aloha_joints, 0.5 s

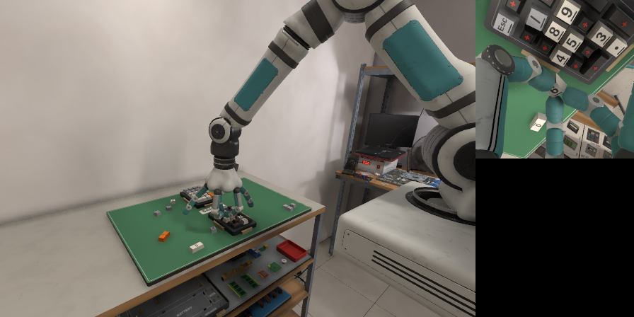R joints -26 31 111 0 38 -135, 506 222 58, 0 0 -100, -95 32 0, 14, tips 0 -15 132, 101 -33 138, 9 13 133, -9 12 133, -102 -33 138. Torso joints 698. Base. Camera -27 583 415, 76 -58 -27, -60 -80 4
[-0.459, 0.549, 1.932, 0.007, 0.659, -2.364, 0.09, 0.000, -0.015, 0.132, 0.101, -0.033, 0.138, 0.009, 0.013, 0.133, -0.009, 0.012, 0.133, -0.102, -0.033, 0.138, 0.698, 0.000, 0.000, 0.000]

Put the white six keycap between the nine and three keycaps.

[-0.346, 0.532, 1.983, 0.003, 0.629, -2.847, 0.00, 0.000, -0.013, 0.131, 0.101, -0.033, 0.138, 0.007, 0.010, 0.131, -0.008, 0.011, 0.132, -0.102, -0.033, 0.138, 0.698, 0.000, 0.000, 0.000]
